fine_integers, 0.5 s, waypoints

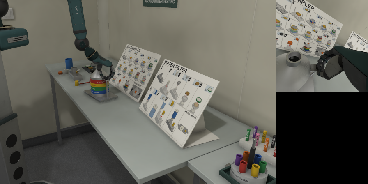R 392 -369 993, 18 8 -98, 42 -91 0, 20, tips 10 31 123, 25 65 125, 7 67 125. Base. Camera -800 -1024 1412, 87 33 -36, 36 -93 0
39190,-36937,99258,-30131,-6561,-2939,2023,986,3113,12337,2486,6533,12490,650,6739,12513,0,0,0

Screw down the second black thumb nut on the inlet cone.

39008,-37122,99247,-30181,-6253,-3183,2548,962,2727,12341,2466,6850,12488,620,7057,12513,-28,0,-6
